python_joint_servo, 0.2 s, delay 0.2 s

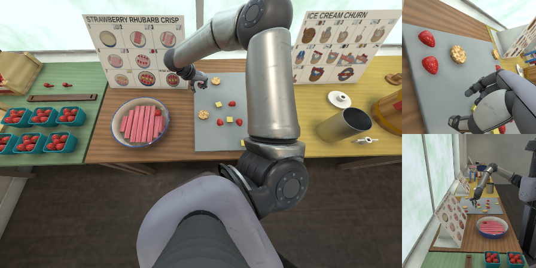R joints 124 22 29 92 -75 -77 135, 505 -213 80, -10 4 -99, 3 -100 -5, 23, tips 12 15 105, 12 64 105, 6 36 62, -8 34 55. Torso joints 711. Base. Head -26 67. Camera 104 -27 580, 35 -17 -92, -44 -90 0
arm.servo_j([2.169, 0.379, 0.513, 1.603, -1.305, -1.348, 2.355])
arm.gripper.move(0.023)
arm.move_thumb(0.012, 0.015, 0.105)
arm.move_index(0.012, 0.064, 0.105)
arm.move_middle(0.006, 0.036, 0.062)
arm.move_ring(-0.008, 0.034, 0.055)
torso.move(0.711)
base.move(0.000, 0.000, 0.000)
head.move(-0.454, 1.169)

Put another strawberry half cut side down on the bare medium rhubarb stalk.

arm.servo_j([2.380, 0.689, 0.267, 1.821, -1.645, -1.131, 2.137])
head.move(-0.454, 1.167)
